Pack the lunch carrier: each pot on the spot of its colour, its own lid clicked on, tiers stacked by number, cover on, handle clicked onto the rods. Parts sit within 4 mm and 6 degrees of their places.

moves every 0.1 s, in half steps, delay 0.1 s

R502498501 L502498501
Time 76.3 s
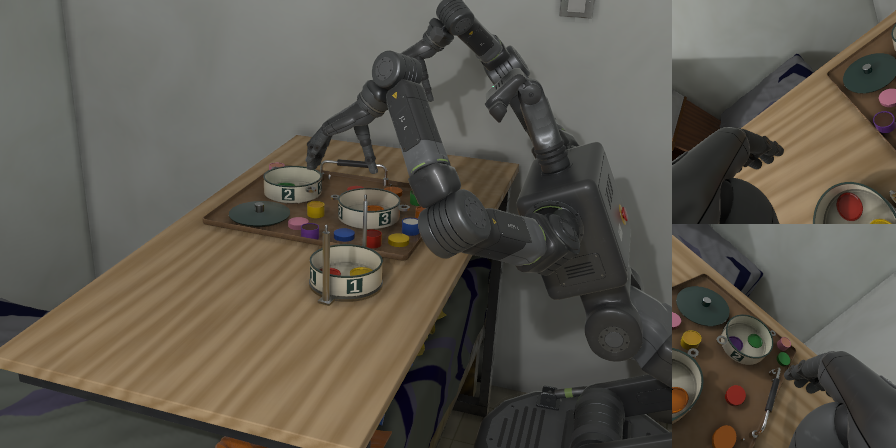C524 R544637754500600500405500533096t515488623i521606624m504606625r487607622l472604602e613631795 L506641640500600500595500467096t515512623i521394624m504394625r487393622l472396602e553645580

R504494501 L504492501
R507482500e496494499 L506482499e494496506
R508468498501500503500e497484498 L508468498501500503500e493488507
R509458497e501470496 L508458498e496476507
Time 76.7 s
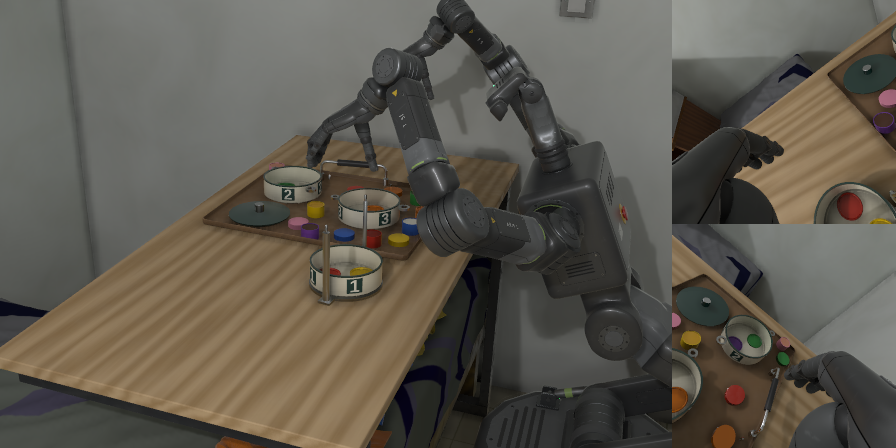C524 R545636754500600500405500533096t515488623i521606624m504606625r487607622l472604602e613631795 L506640640500600500595500467096t515512623i521394624m504394625r487393622l472396602e552645580

R508454498e502462494 L508452498e499466509
R506446499e504454491 L506444499e501456510
R502438501e504448486 L503438502e503450514
R502444501e508452488 L503444502e505452511
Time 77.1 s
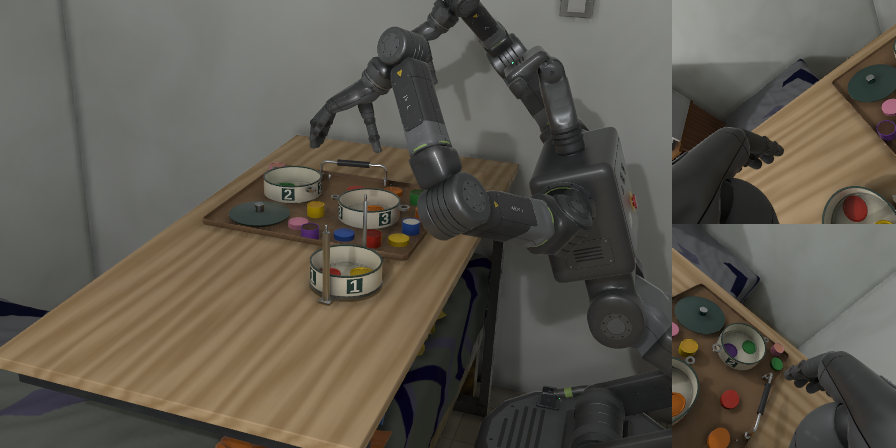C524 R546626753499600500405499533096t515488623i521606624m504606625r487607622l472604602e614623793 L507630640499600501595501467096t515512623i521394624m504394625r487393622l472396602e552638582

R502452501e508456491 L502452501e506458506
R502456501e509456494 L500456500e508458503
R502454501501500503500e512452493 L502454501501500503500e511456502
R502454501e512452493 L503452502e509454504
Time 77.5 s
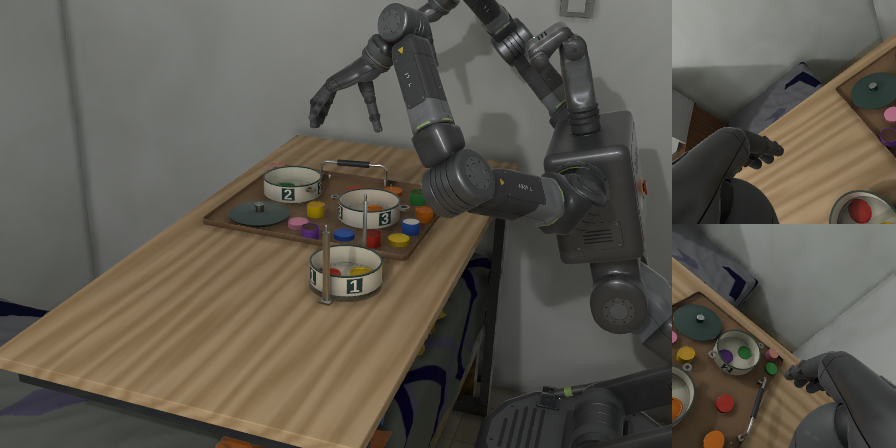C524 R546615753499600500405499532096t515488623i521606624m504606625r487607622l472604602e616613791 L507619640499600500595501467096t515512623i521394624m504394625r487393622l472396602e554629583

R502454501e511452491 L503452502e508454506
R502456501e507456490 L502454501500500500500e507456507
R501456503e507456490 L500456500e506458509
R502456501500500500500e507456490 L499456502e507458507
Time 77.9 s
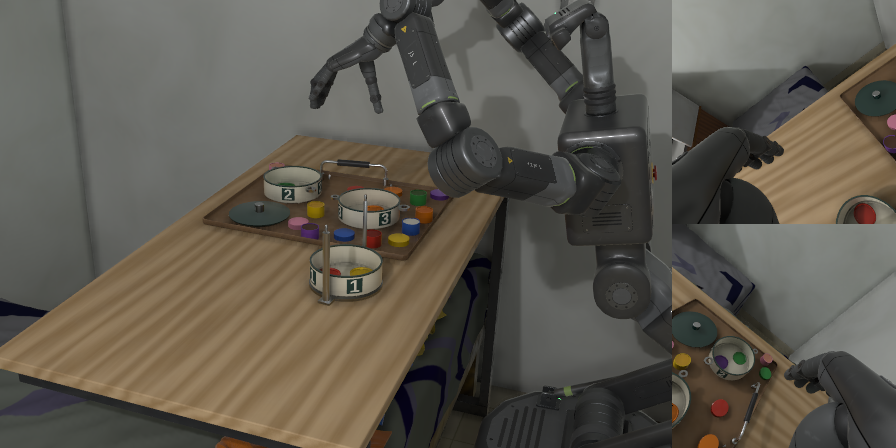C524 R546606753498600501405498533096t515488623i521606624m504606625r487607622l472604602e618603789 L507610640499600501594502467096t515512623i521394624m504394625r487393622l472396602e556619584

R503460499e507458490 L502458501e507460507
R502464501e506464492 L502464501500500500500e506464506
R501464503e504464493 L502464501e504468508
R501460503500500500500e506460492 L502460501e504462508
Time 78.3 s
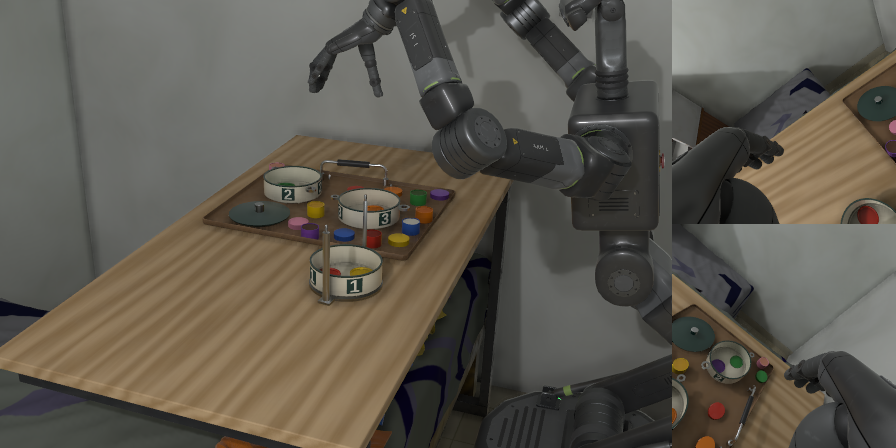C524 R546598753499600500405499533096t515488623i521606624m504606625r487607622l472604602e620595788 L507602640499600501594501467096t515512623i521394624m504394625r487393622l472396602e557611585

R502460501e506458492 L502458501e504462508
R502462501e504460493 L502460501e504462508
R500458500e504456491 L501458503e503460509
R500456500498500499500e504458491 L501458503498500499500e503460509
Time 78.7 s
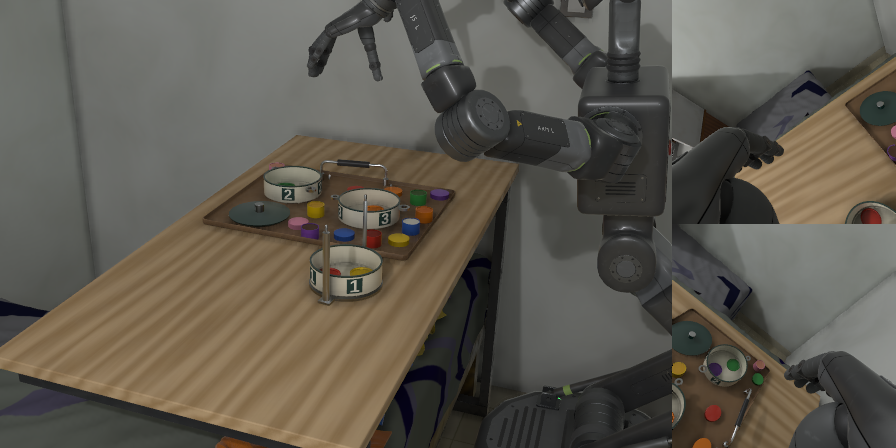C524 R546591753499600501405499533096t515488623i521606624m504606625r487607622l472604602e621587786 L507595640499600501594501467096t515512623i521394624m504394625r487393622l472396602e558604586

R502460501e503460492 L500460500e502464511
R501460503e503460492 L499458502e501464513
R499464502e502462494 L499462502e499470512
R499470502e502466497 L501470503e500474507
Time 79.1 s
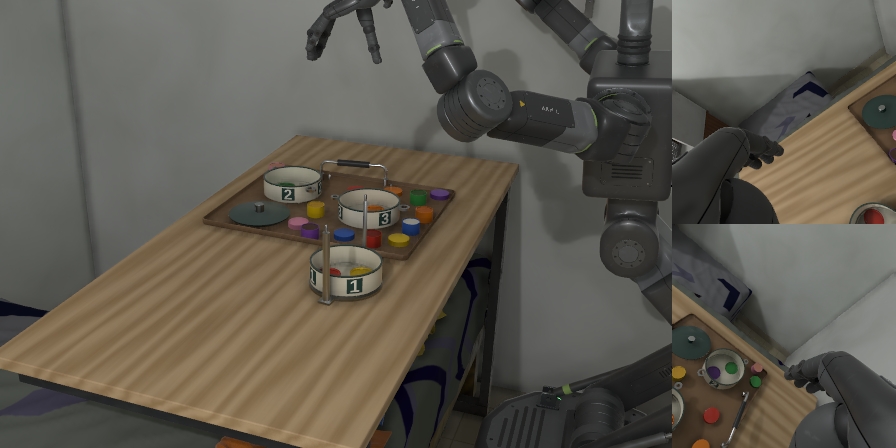C524 R545582753500600500405500533096t515488623i521606624m504606625r487607622l472604602e622578784 L506586640500600500594500467096t515512623i521394624m504394625r487393622l472396602e559596589

R501480503500500500500e502476501 L502482501500500500500e498486506
Le494502508
R502498501 L502498501
L502498501
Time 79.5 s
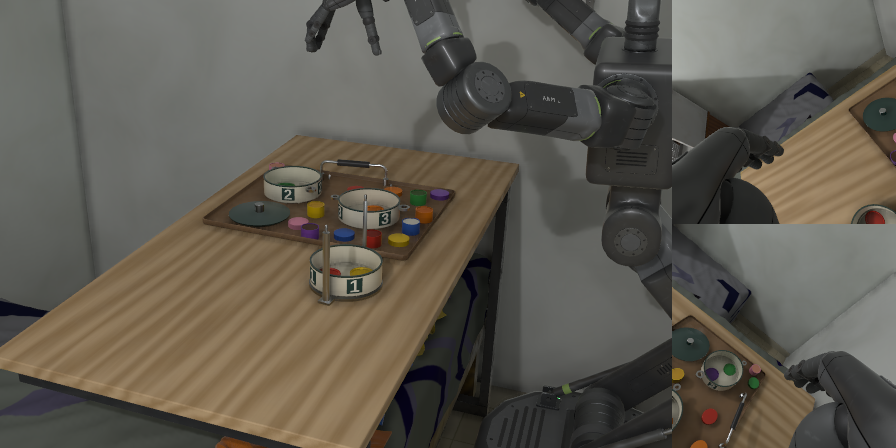C524 R545580754500600500405500533096t515488623i521606624m504606625r487607622l472604602e622573784 L506584640500600500594500467096t515512623i521394624m504394625r487393622l472396602e558593590

hold
L504494501500500500500
hold
B501501504
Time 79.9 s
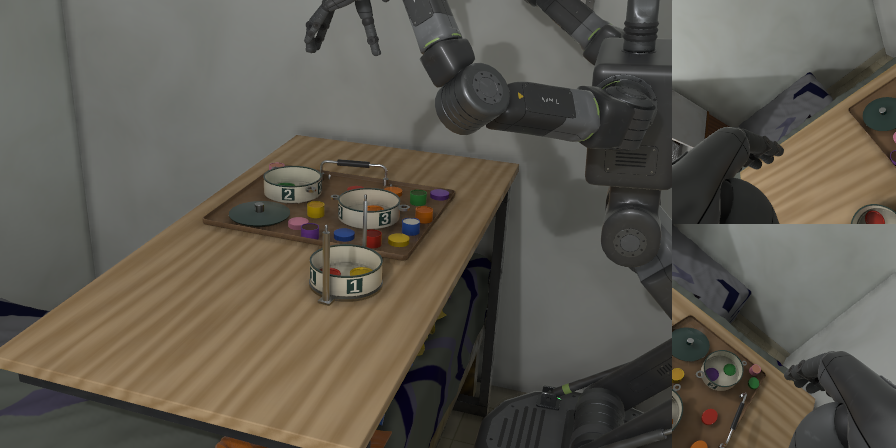C524 R544580754500600500405500533096t515488623i521606624m504606625r487607622l472604602e622574784 L506584640500600500594500467096t515512623i521394624m504394625r487393622l472396602e558594590

B505503515
L501496498 B511507531
B516510546
B519513559
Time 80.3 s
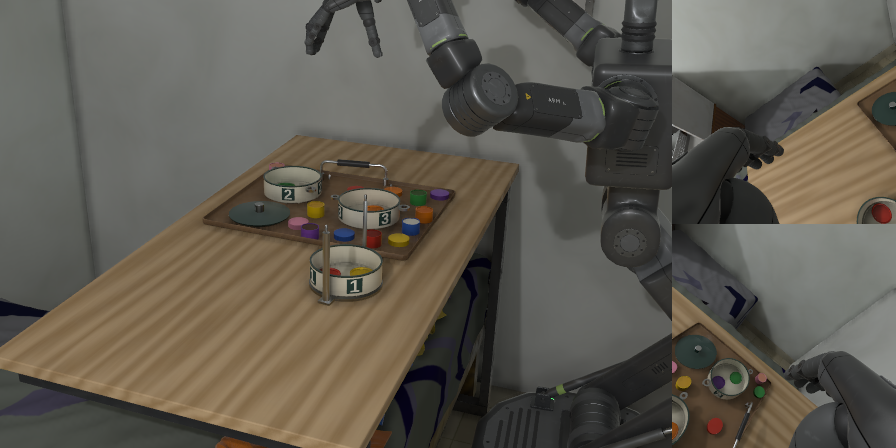C524 R540579749499600500404500528096t515488623i521606624m504606625r487607622l472604602e615574782 L506583634500600500596500471096t515512623i521394624m504394625r487393622l472396602e559594586

B521515566
B523516569
B523516569
B521515564
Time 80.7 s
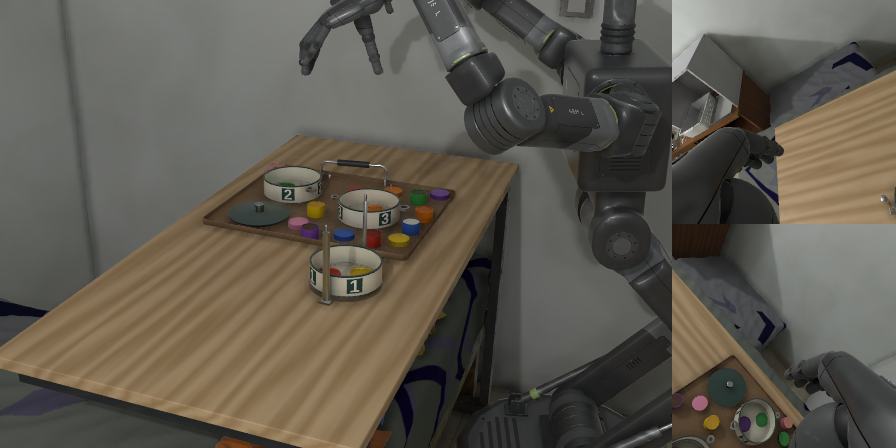C524 R513580717500600500400500507096t515488623i521606624m504606625r487607622l472604602e584574769 L505584598500600500600500493096t515512623i521394624m504394625r487393622l472396602e567594566

B517512553
R507496504 B513509541
B508506525
B503502510
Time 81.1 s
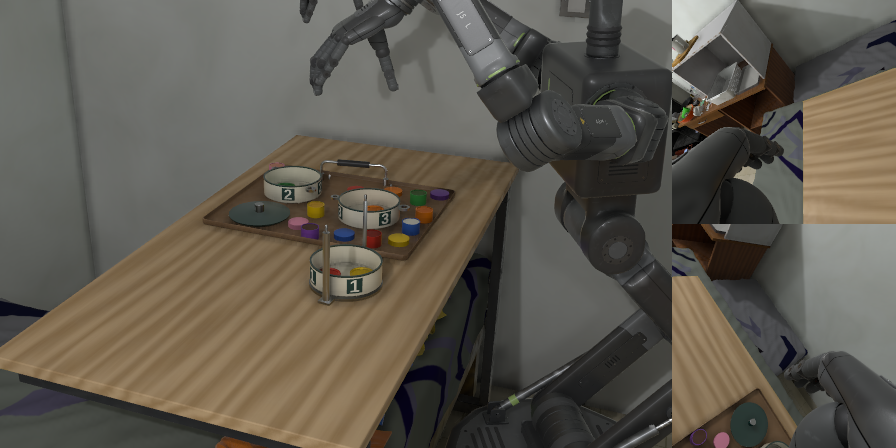C524 R500580692500600500400500492096t515488623i521606624m504606625r487607622l472604602e561574753 L510584573500600500600500508096t515512623i521394624m504394625r487393622l472396602e577594550

hold
hold
hold
hold
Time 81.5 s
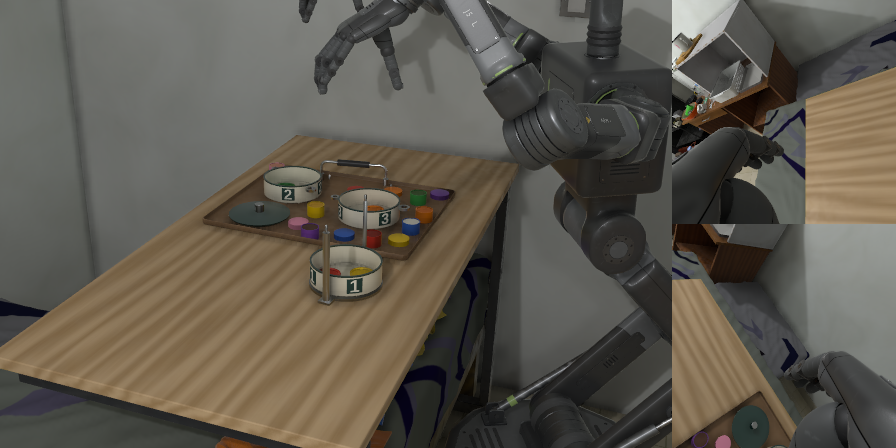C524 R500579692500600500400500491096t515488623i521606624m504606625r487607622l472604602e559574752 L511583573500600500600500508096t515512623i521394624m504394625r487393622l472396602e578594548

hold
hold
hold
hold
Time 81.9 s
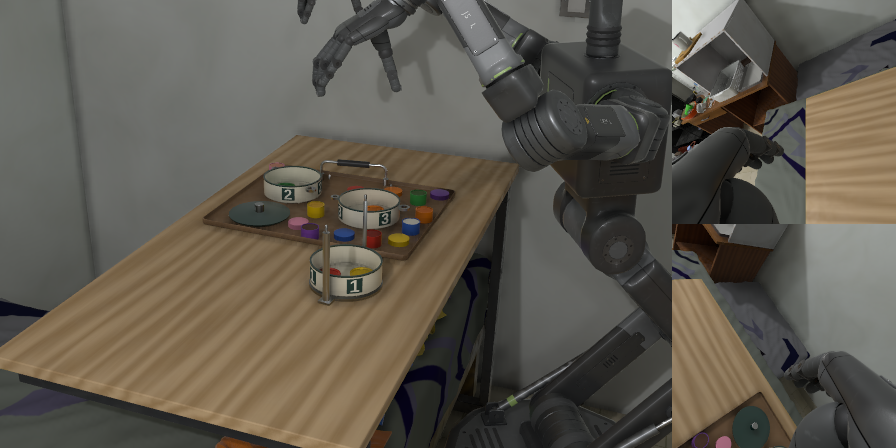C524 R499580691500600500400500491096t515488623i521606624m504606625r487607622l472604602e558574751 L510584572500600500600500508096t515512623i521394624m504394625r487393622l472396602e578594548

hold
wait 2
Ri499500500m500491500r500498500
Ri497500500m500470494r500475500l501490505
Ri495500500m501448474r501445484l504460505
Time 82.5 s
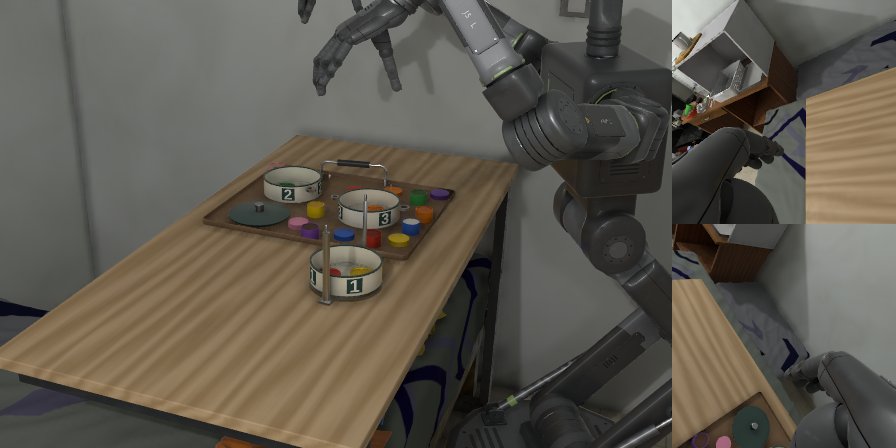C524 R500580692500600500400500491096t515488623i521606624m504604625r487606622l472604602e558574751 L510584572500600500600500508096t515512623i521394624m504394625r487393622l472396602e578594548

Ri495500500m502451454r502442458l507438483
Rm502472459r502465448l506450456
Rm501492477r501489468l503479457
Rl500499478
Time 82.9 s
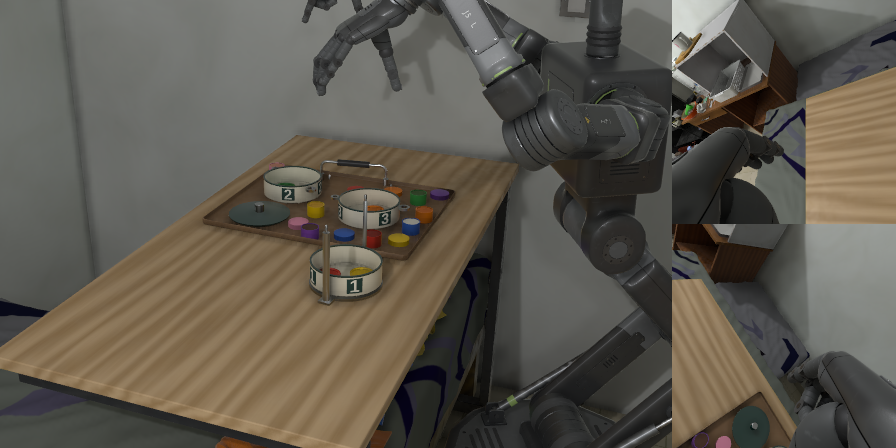C524 R500580692500600500400500491072t515488623i515605624m506545582r489541581l478540585e558574751 L510584572500600500600500508096t515512623i521394624m504394625r487393622l472396602e578594548

Rm500500498r501500498l500501494
Rr501500498
Rr500500498l501500498
R503500499498500499500r500500497l500500497
R503506495497498498500l500500498
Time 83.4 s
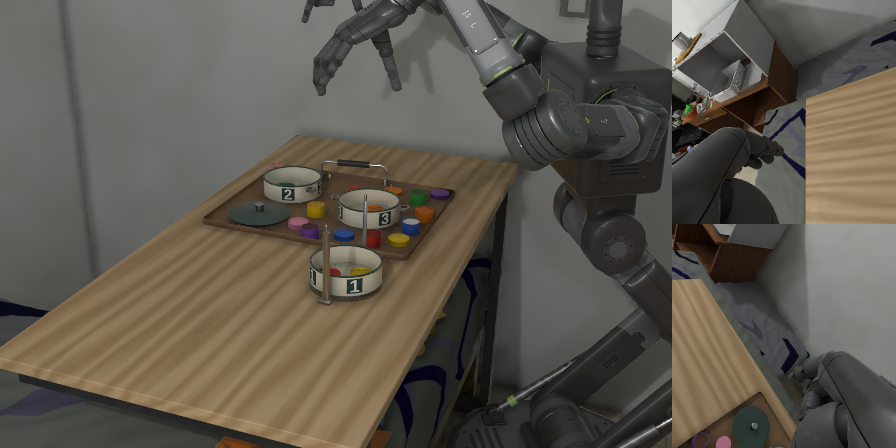C524 R500580692500600500400500491072t515488623i515605624m506544575r490540569l479539562e558574751 L510584572500600500600500508096t515512623i521394624m504394625r487393622l472396602e578594548

R504516491492496494500
R506524484487496491500e497512508
R506532480483494489500e498514511
R509538472478492486500e497518512
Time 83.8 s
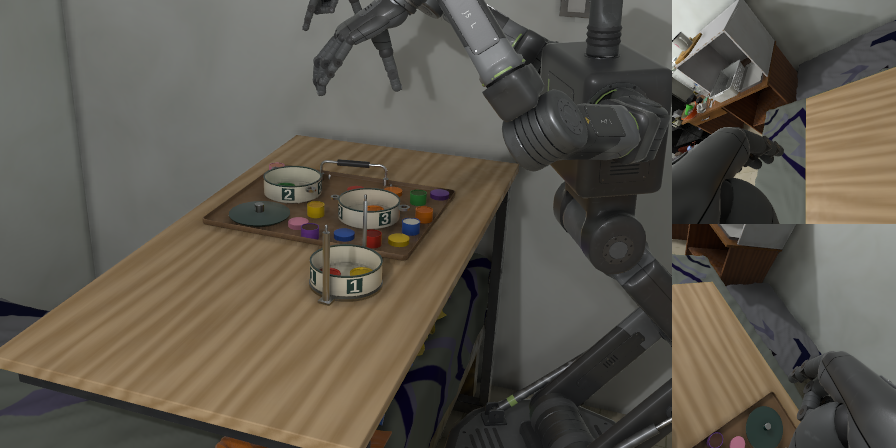C524 R500583689505600493401504489072t515488623i515605624m506544575r490540567l479539560e558576752 L510584572500600500600500508096t515512623i521394624m504394625r487393622l472396602e578594548

R513544466473492482500e494528516
R518548462468494479500e495532518
R524550456463494476500e496536521
R529548452458494469500e496538521
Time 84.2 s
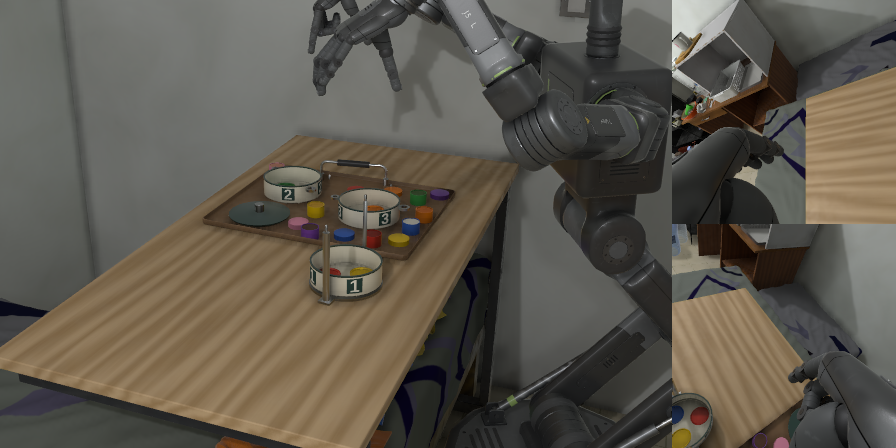C524 R503593681518595475403514482072t515488623i515605624m506544575r490540567l479539560e557580755 L510584572500600500600500508096t515512623i521394624m504394625r487393622l472396602e578594548

R536542450454496464500e497538522
R541536446450498459500e497544522
R545528443447500457500e499546523
R545512443443500455500e502542523
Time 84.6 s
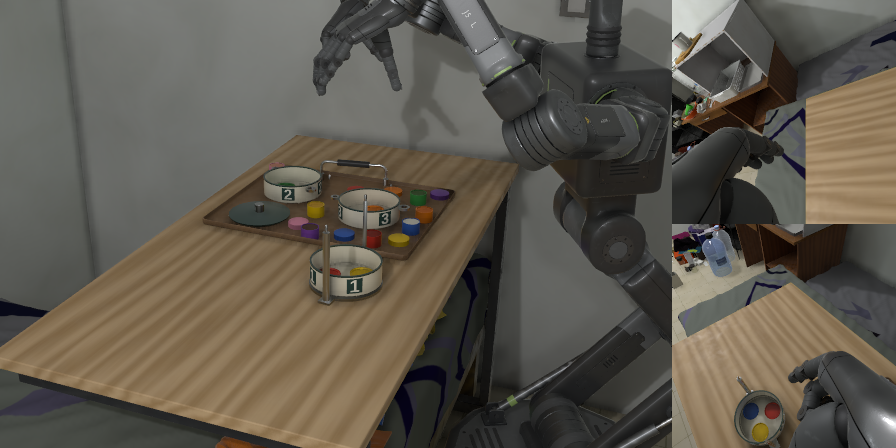C524 R511600669541575448409531473072t515488623i515605624m506544575r490540567l479539560e556588759 L510584573500600500600500508096t515512623i521394624m504394625r487393622l472396602e578594548

R542494444440502453500e504538522
R536476442436506452500e503532517
R528458444433510453500e502530516
R514440450433514456500e501520510
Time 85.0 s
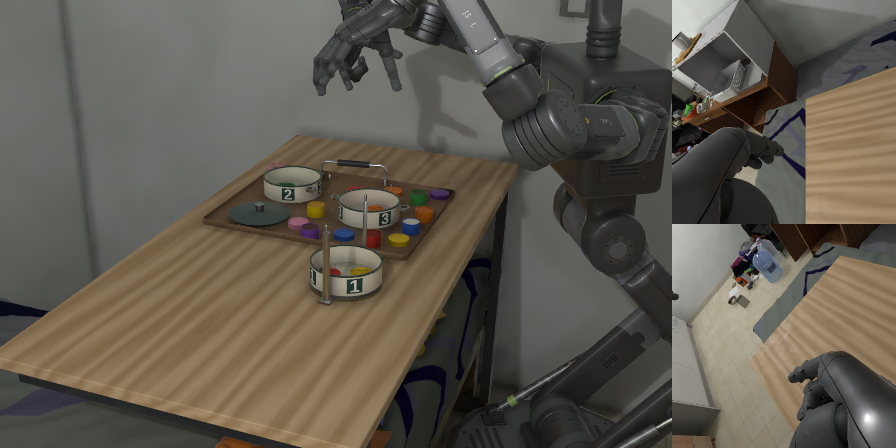C524 R520597656557531424421544459072t515488623i515605624m506544575r490540567l479539560e557595763 L510583573500600500600500508096t515512623i521394624m504394625r487393622l472396602e578594548

R498432456437518458500e497514501
R482428462439522462500e495508497
R470430470446528466500e494502494
R457440478451534465500e492500490
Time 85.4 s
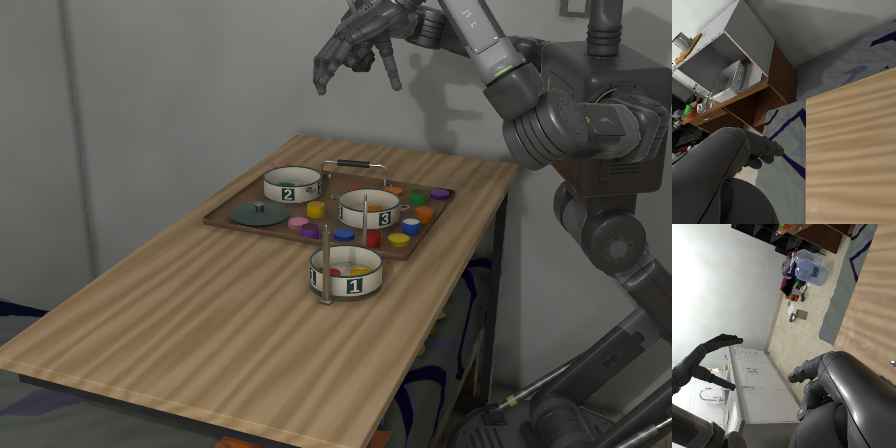C524 R518582647548480415427546449072t515488623i515605624m506544575r490540567l479539560e556598764 L510584573500600500600500508096t515512623i521394624m504394625r487393622l472396602e579593548

R445450485458540465500e492494487
R435470493465544462500e490492486
R430494501473550461500e491488484
R425520508483552457500e493490486
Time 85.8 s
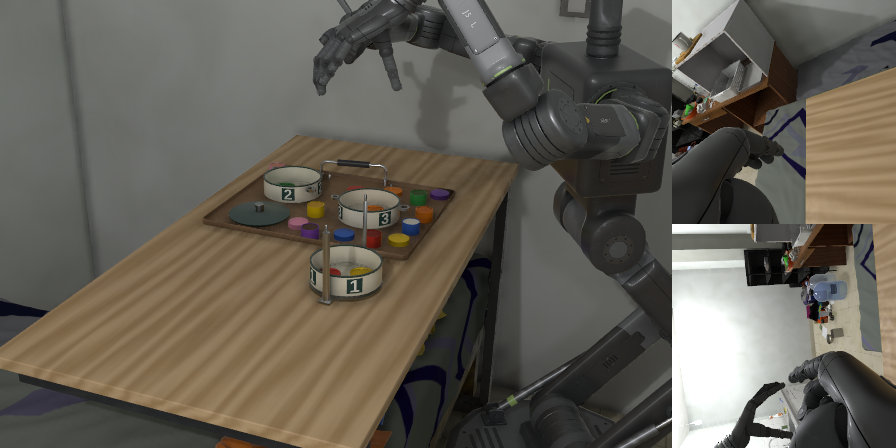C524 R505573644515449415426551456072t515488623i515605624m506544575r490540567l479539560e555597762 L510583573500600500600500508096t515512623i521394624m504394625r487393622l472396602e578594548

R427546516492554454500e492490483
R434570523502554451500e494488484
R444596530511554447500e492488483 Le500502500
R459620535520552441500e492490480
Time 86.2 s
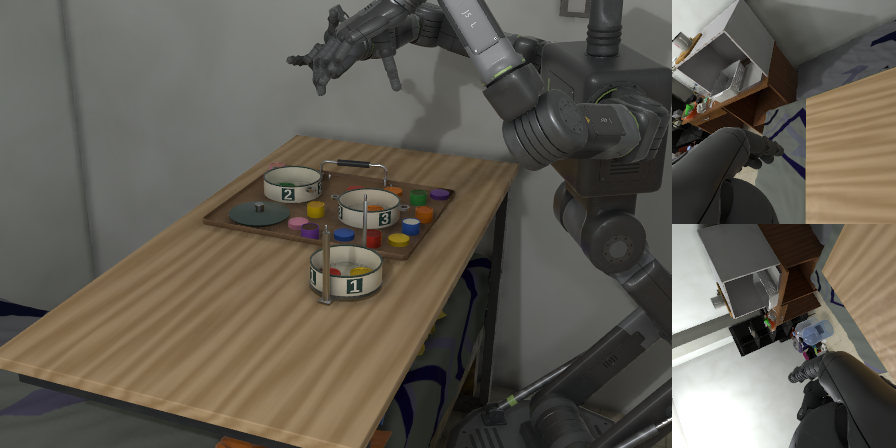C524 R488584647467449421434573481072t515488623i515605624m506544575r490540567l479539560e554595759 L510584572500600500600500508096t515512623i521394624m504394625r487393622l472396602e579594548

R479634542527548438500e492490480
R497654551532546435500e492492480
R522660558534544431500e490496479
R544664563538540429500
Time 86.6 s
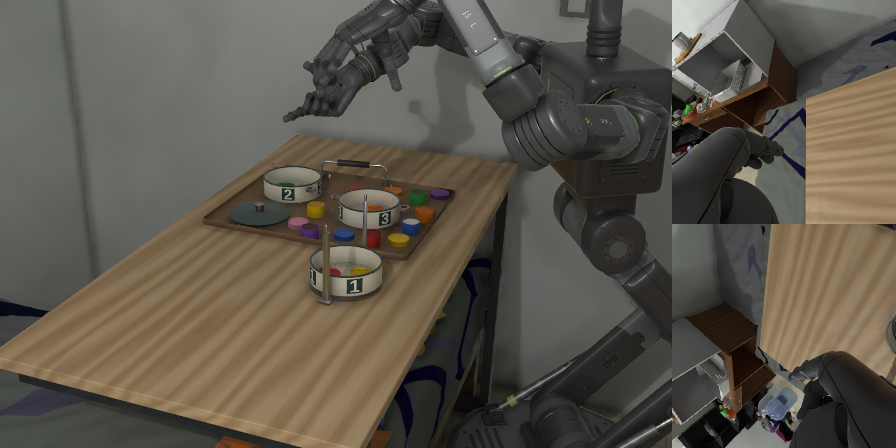C524 R483610655431481430464593510072t515488623i515605624m506544575r490540567l479539560e552594756 L510584572500600500600500508096t515512623i521394624m504394625r487393622l472396602e578594548

R566656566539538427500
R583646570541534428500
R596624569541532431500
R601602568541528436500
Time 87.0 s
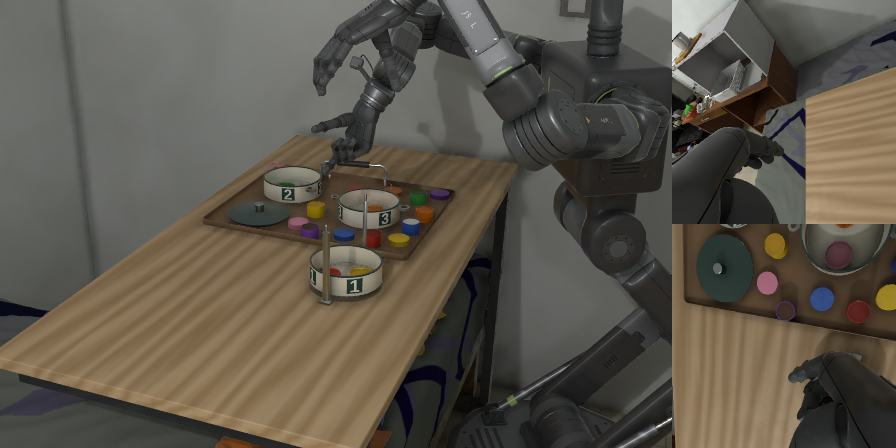C524 R496647670420541456523588541072t515488623i515605624m506544575r490540567l479539560e550594752 L510584572500600500600500508096t515512623i521394624m504394625r487393622l472396602e578594548

R609586568540526440500
R605564566539524445500e490506479 Le499500502
R601546561539520449500e489506476
R591530554536518454500e492502480
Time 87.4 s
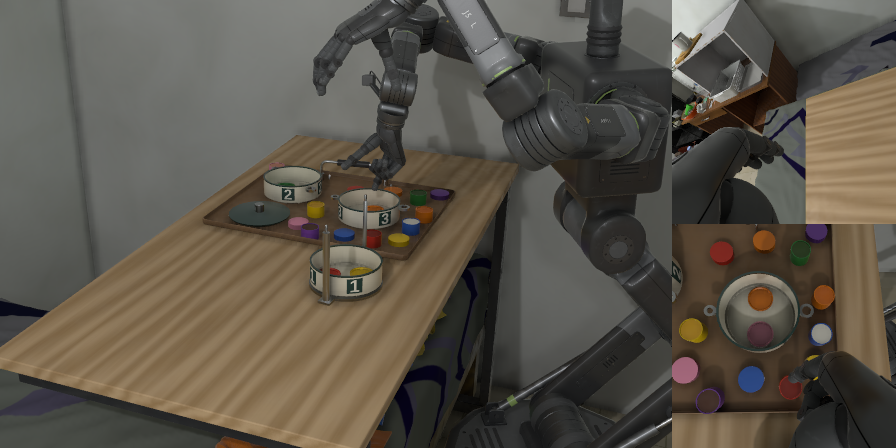C524 R518665685440578485561557555072t515488623i515605624m506544575r490540567l479539560e548596748 L510584572500600500600500508096t515512623i521394624m504394625r487393622l472396602e578594548

R586518548533514457500
R578508542530512462500
R567502537527508467500
R555496532524506471500
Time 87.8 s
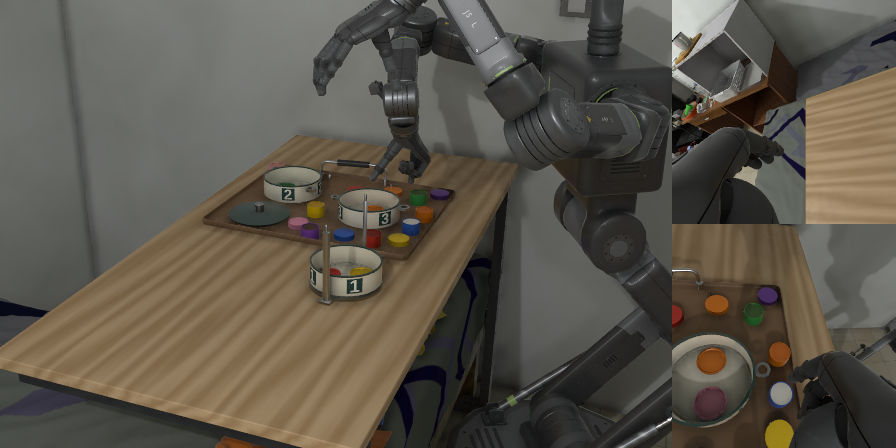C524 R536669695464593509578525558072t515488623i515605624m506544575r490540567l479539560e547596745 L510584572500600500600500508096t515512623i521394624m504394625r487393622l472396602e579593548

R545494526521506476500
R536494522518504481500
R528494516512502486500
R518494512508502491500
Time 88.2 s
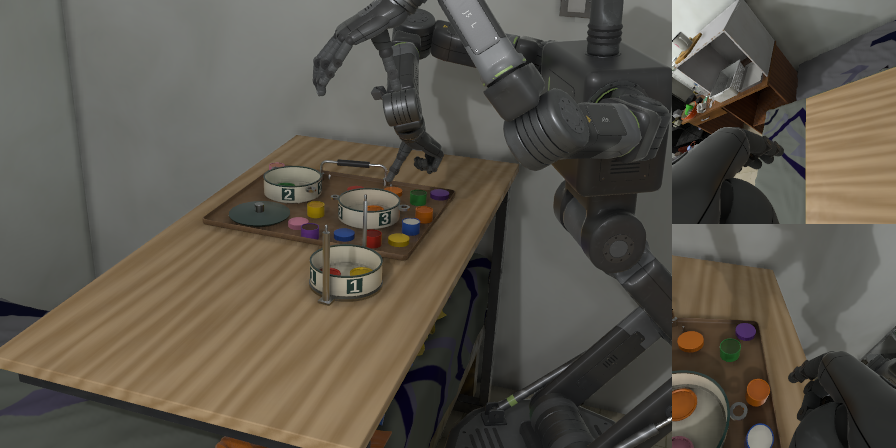C524 R544668700478595522581506558072t515488623i515605624m506544575r490540567l479539560e546598743 L510584572500600500600500508096t515512623i521394624m504394625r487393622l472396602e579593548

hold
hold
R502498501
hold
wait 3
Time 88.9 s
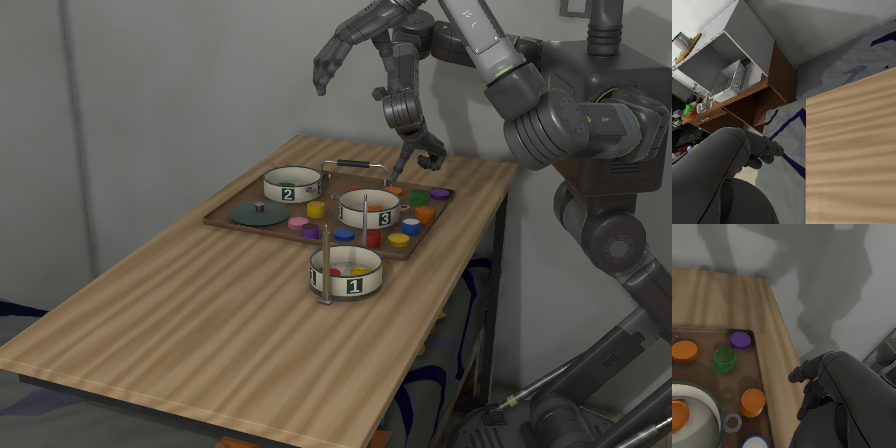C524 R546667701482595525582500557072t515488623i515605624m506544575r490540567l479539560e546598743 L510584572500600500600500508096t515512623i521394624m504394625r487393622l472396602e579593548

R502498504
hold
hold
R503498502
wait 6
R502510501t500502501i500492502e498490492
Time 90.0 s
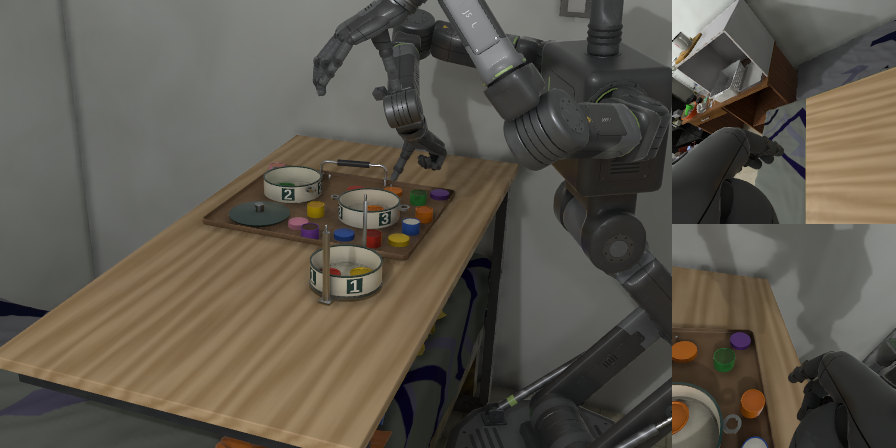C524 R547667701482595525582500557072t515488623i515605624m506544575r490540567l479539560e546598743 L510584572500600500600500508096t515512623i521394624m504394625r487393622l472396602e579593548

R502526501t500507502i500487502e497488483
R502546501t500512501i500484501e494506484
R502558501t500512501i500488500e493522486
R503570502t500509500i500490500e491540489
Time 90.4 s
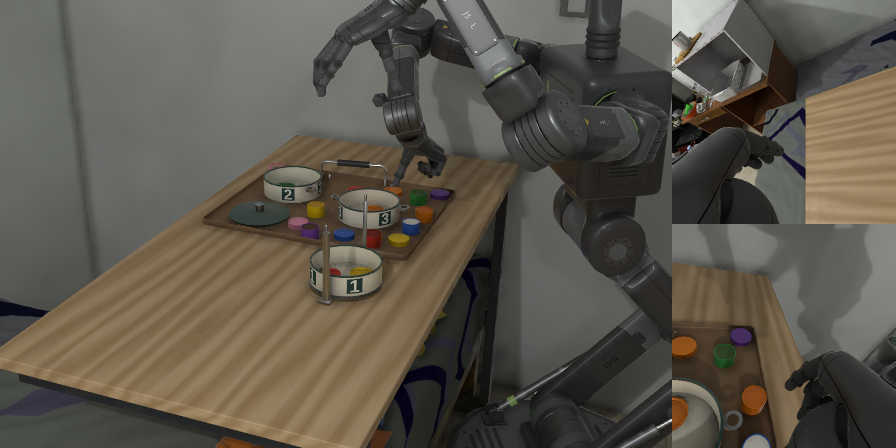C524 R547671701482595526582500557062t515492624i515595626m506544575r490540567l479539560e545597741 L510584572500600500600500508096t515512623i521394624m504394625r487393622l472396602e578594549

R503570502t500507500i500495500e491540484
R501558503t500508500i500497500
R499536502t500501500i500496500
R503520502t501513500i502482498m500500497r500500498l500501498
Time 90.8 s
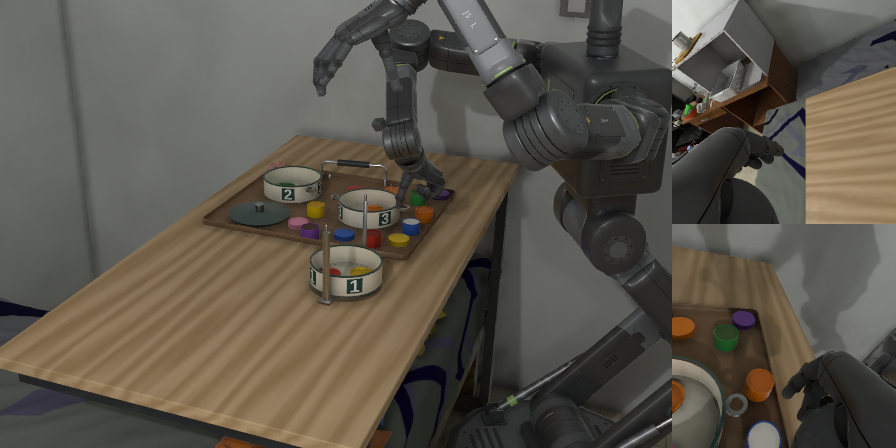C524 R546685701482595526582500557042t515506625i515583626m506544575r490540567l479539560e544605738 L510583572500600500600500508096t515512623i521394624m504394625r487393622l472396602e579593548

Rt500501500i500501500m500500499r500500499l500500499
Rt500500499i500506500
Rt500499499m500500501l500500501
Rm500500501
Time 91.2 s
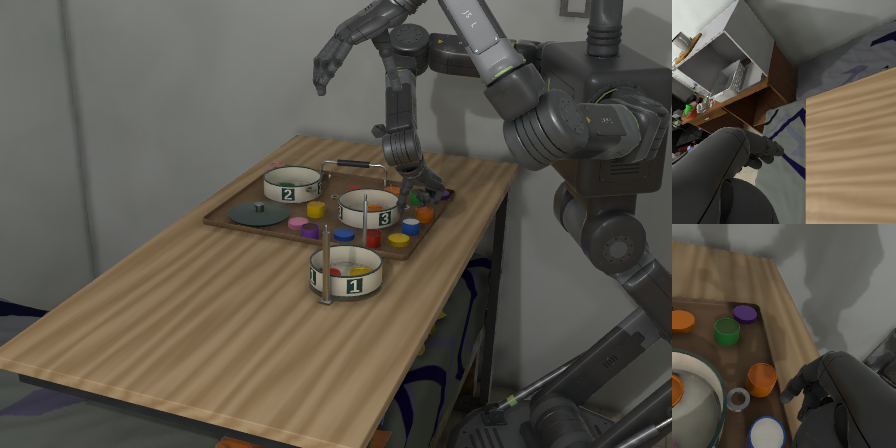C524 R547688701482595525582500557036t515511625i515579625m506544573r490540566l479539559e544607738 L510584572500600500600500508096t515512623i521394624m504394625r487393622l472396602e579593548

Rt500501500
hold
R501506503
R501516503
R502530504
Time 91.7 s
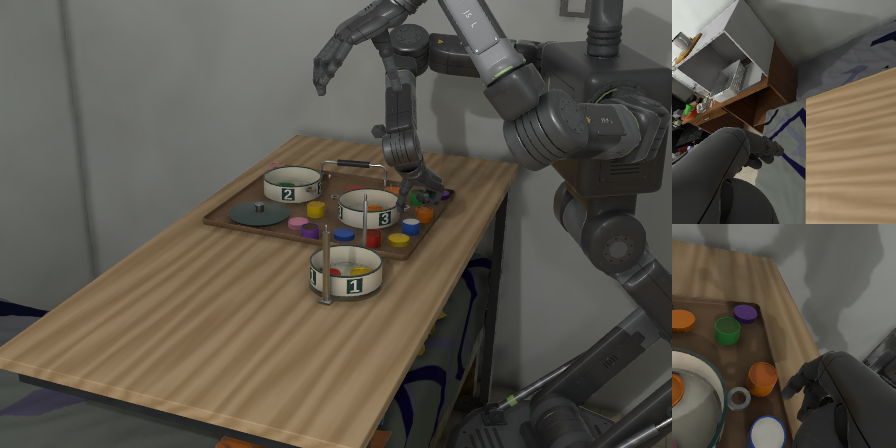C524 R546689701482595525582500557036t515512624i515582625m506544574r490540566l478539560e544607738 L510584572500600500600500508096t515512623i521394624m504394625r487393622l472396602e579593548

R502542504499498497500
R501546503
R502538501500500500500
R502524501
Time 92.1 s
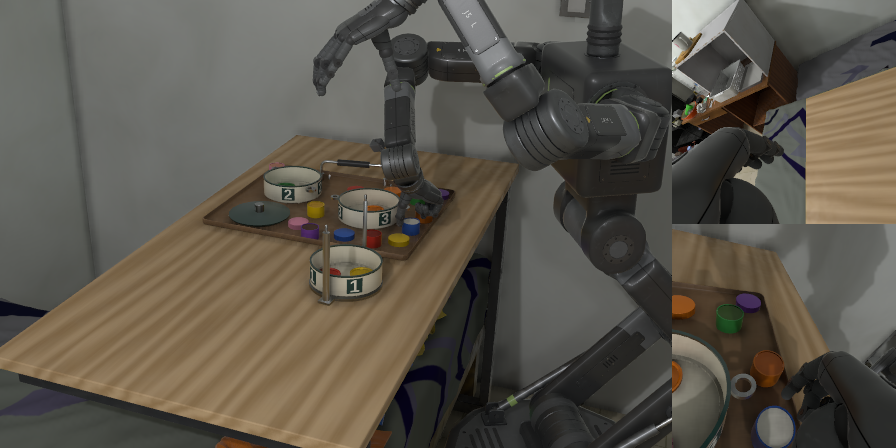C524 R546697702483595525582499558036t515512624i515582625m506544574r490540566l478539560e543612736 L510584572500600500600500508096t515512623i521394624m504394625r487393622l472396602e579593548

R502510501
hold
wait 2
Rt500505500i500494500
Rt500511500i500489500
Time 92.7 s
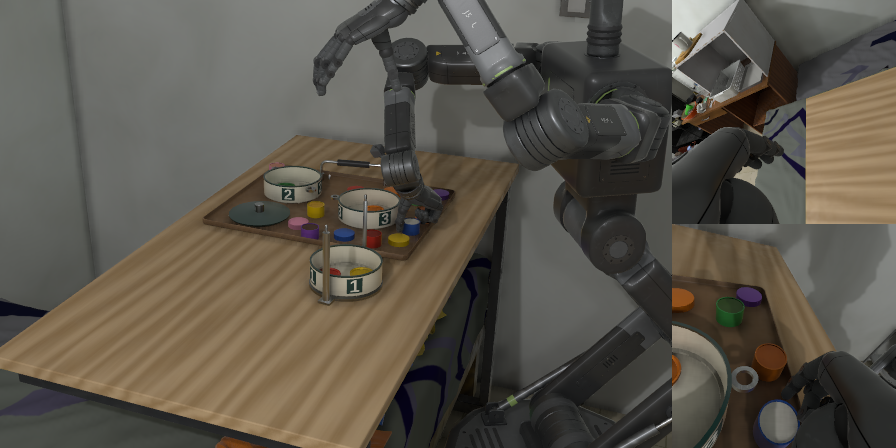C524 R547700702483595525582500557036t515512624i515582625m506544574r490540566l478539560e543614736 L510584572500600500600500508096t515512623i521394624m504394625r487393622l472396602e579593548

Rt500511500i500488500
Rt500511500i500489500
Rt500500499i500498500
Rt500505498i500493498m500500498r500501499l501500499
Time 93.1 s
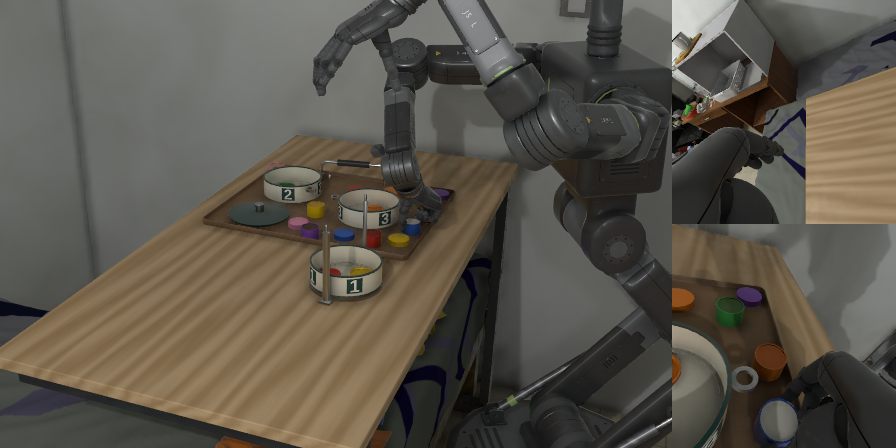C524 R547700702483595525582500558023t515520625i515573626m506544574r490540566l478539560e543614736 L510584572500600500600500508096t515512623i521394624m504394625r487393622l472396602e579593548

Rt501511498i502488497m500500497r500500497l501500497
Rt501514498i502487497m500500497
R502488501t501516497i501486497m500500497r500500497l501500497
R500472500i501486497m500500497r500500497
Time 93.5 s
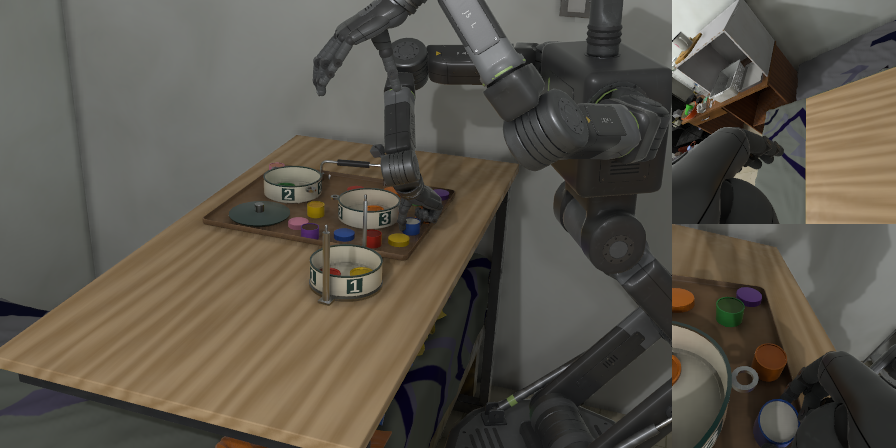C524 R546700702483595525582500558023t515520624i516571625m506544571r490540563l479539557e543614736 L510584572500600500600500508096t515512623i521394624m504394625r487393622l472396602e579593548

R495448489m500500497r500500497l500500498e498466499
R486426474m500500497r500500497l500500498e497454486
R482426466500514500500e498458484
R481444471500540500500m500500497r499501498l500501498
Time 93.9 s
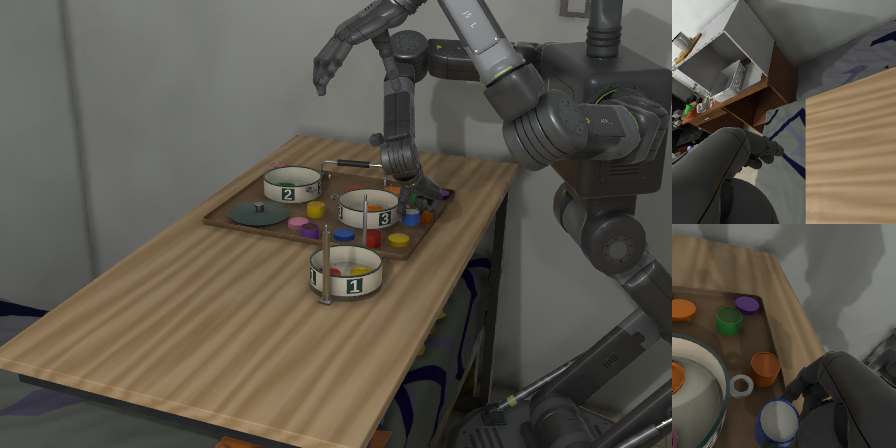C524 R545691699483595525582500558022t515520624i515571625m506544568r491540560l479539554e543609735 L510584572500600500600500508096t515512623i521394624m504394625r487393622l472396602e579594548

R485462476500560500500
R486468478500566500500m500500497r500501498l500501498
R482464473500566500500e501494506
R479460467500566500500e500490500
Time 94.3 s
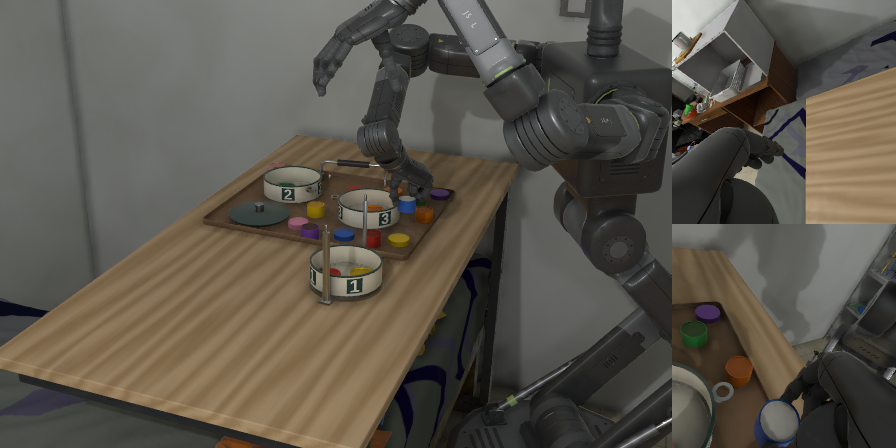C524 R542681693492595530596500526022t515520624i515571625m506544564r490540558l479540552e543606735 L510584572500600500600500508096t515512623i521394624m504394625r487393622l472396602e579593548

R476454460500564500500m500501499r499501499l500501499e502488501
R476452460500564500500e502490504
R475452459500566500500e502486504
R475454459499566502500r500502500
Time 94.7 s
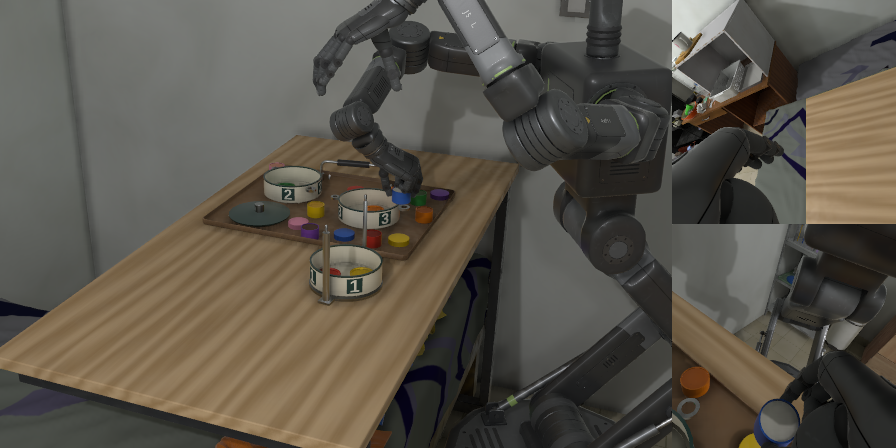C524 R538673686507595531598499481023t515520624i515571625m506545563r490541556l478541551e543604736 L510583572500600500600500508096t515512623i521394624m504394625r487393622l472396602e579593548

R475456459499566502500
R475458459500566500500
R475462459500564500500e506486513
R475466459500564500500e507494519
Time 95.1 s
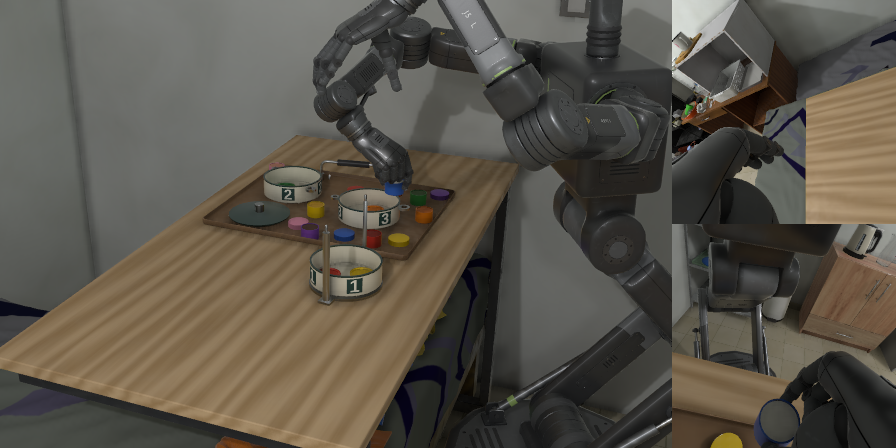C524 R533664676519595525579500439023t515520624i515571625m506545563r490543556l478542551e544602738 L510584572500600500600500508096t515512623i521394624m504394625r487393622l472396602e579594548

R475468459500566500500e508498524
R476472460500566500500
R478476461499566502500
R478478461499566502500
